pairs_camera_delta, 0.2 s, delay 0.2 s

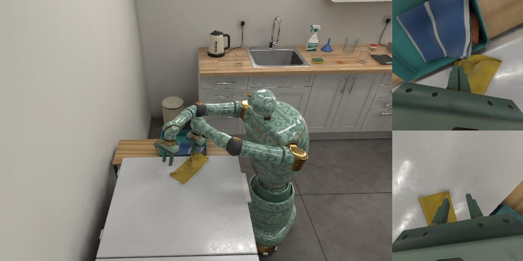R -163 179 1571, -13 89 45, -77 -38 52, 40. L -15 128 1694, -13 79 60, 75 48 -46, 2. Base. Camera 1238, -1 -79 -61

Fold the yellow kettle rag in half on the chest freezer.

R: position x=+0 y=+0 z=+0 | L: position x=+10 y=-7 z=-16 rotation rx=+0.0 ry=+0.1 rz=-0.1 grip=+1 | base forward=+0 left=+0 turn_left=+0.0
